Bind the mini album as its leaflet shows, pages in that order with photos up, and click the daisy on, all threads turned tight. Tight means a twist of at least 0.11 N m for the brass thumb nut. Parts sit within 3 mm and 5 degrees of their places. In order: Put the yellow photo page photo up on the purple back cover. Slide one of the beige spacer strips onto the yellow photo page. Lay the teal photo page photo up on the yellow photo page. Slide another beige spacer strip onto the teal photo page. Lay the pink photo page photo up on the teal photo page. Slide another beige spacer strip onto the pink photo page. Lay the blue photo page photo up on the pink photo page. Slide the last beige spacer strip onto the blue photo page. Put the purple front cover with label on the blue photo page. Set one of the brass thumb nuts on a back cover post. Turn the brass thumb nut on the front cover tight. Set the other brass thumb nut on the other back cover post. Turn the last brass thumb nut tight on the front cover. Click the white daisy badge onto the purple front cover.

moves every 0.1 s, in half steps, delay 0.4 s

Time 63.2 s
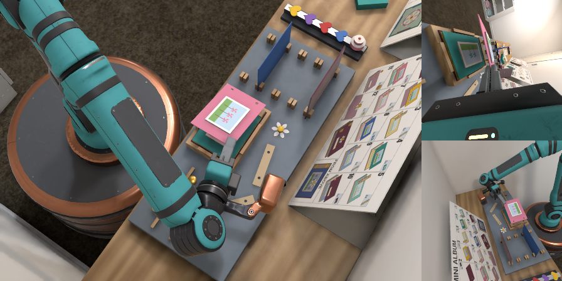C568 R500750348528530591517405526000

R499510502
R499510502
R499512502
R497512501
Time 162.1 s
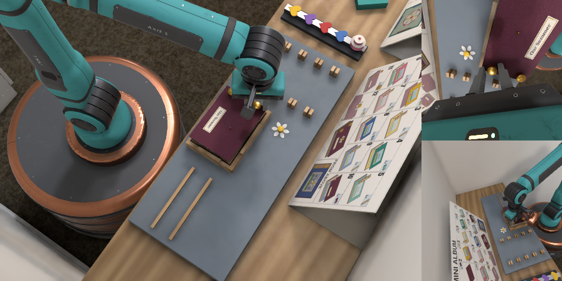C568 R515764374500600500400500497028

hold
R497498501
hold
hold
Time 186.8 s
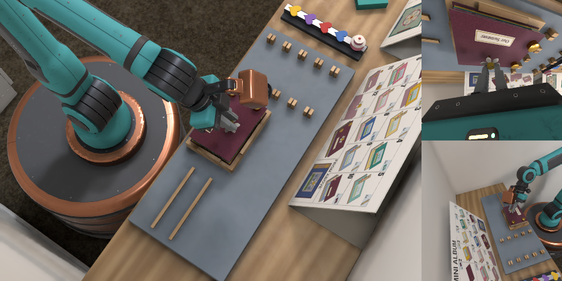C568 R501757361550586495511500599014

R497508501
R498508499
R498510499
R498510499
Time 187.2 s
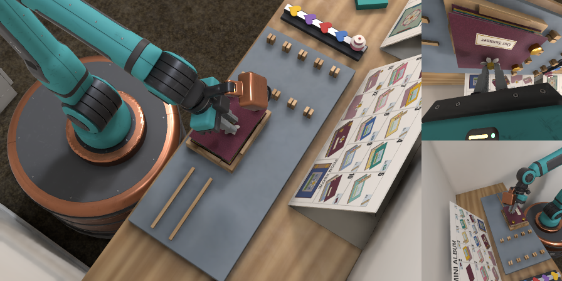C568 R501760361550586495511500599014

R498510499
R497506501
hold
hold
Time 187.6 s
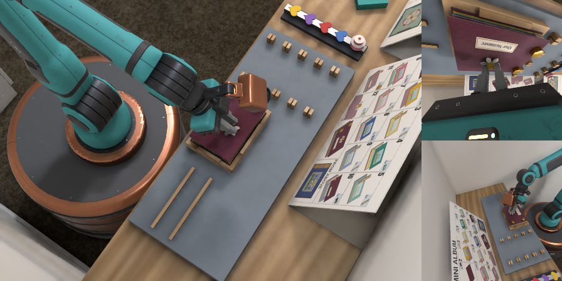C568 R501761361550586495511500599014

R497500501
hold
R497498501
hold
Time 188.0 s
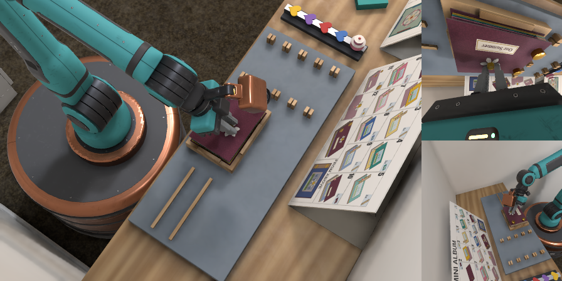C568 R501763361551586494511500599014

hold
hold
hold
R497498501501500498520
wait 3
R498486499
R494464500
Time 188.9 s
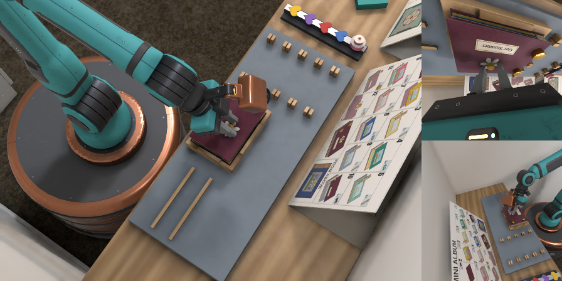C568 R501763361551586494511500599033

R488440505
R480420510
R474408517
R468400521
R465400525
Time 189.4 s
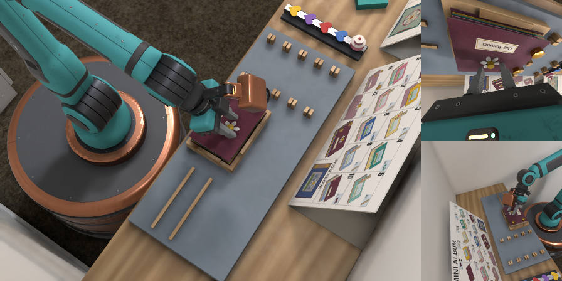C568 R501762361551586494511500599034

R466406523
R471424518
R479444514
R487466508
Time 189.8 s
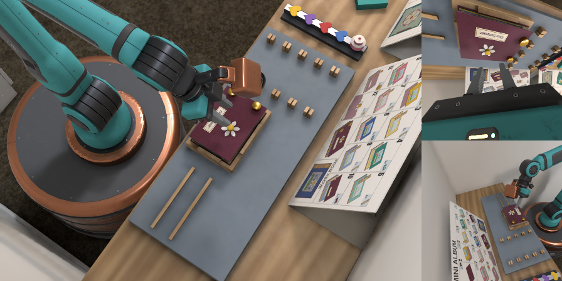C568 R497747363551586494511500599034

R492482504
hold
hold
hold
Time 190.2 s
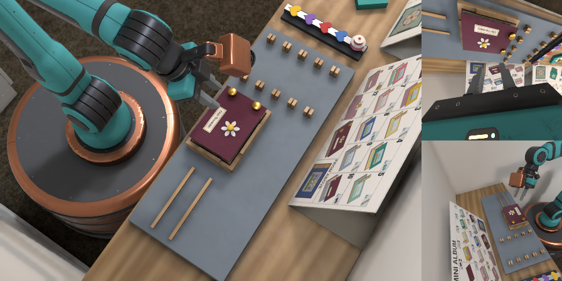C568 R493734366551586494511500599034

hold
hold
hold
hold
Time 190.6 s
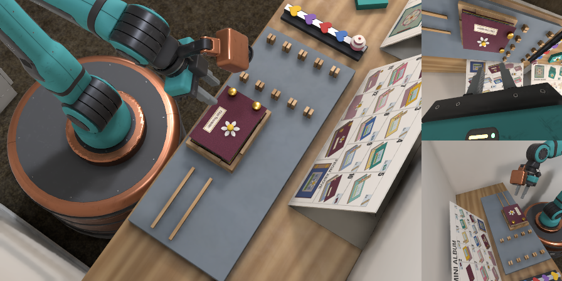C568 R492731367551586494511500599034

hold
hold
hold
hold
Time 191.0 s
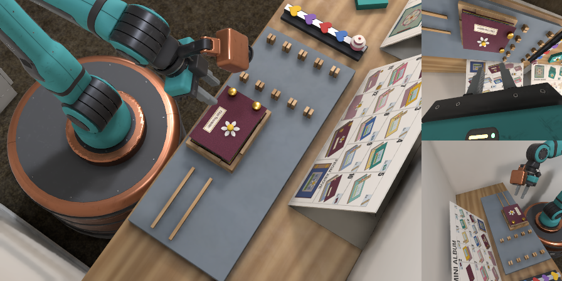C568 R492731367551586494511500599034

hold
hold
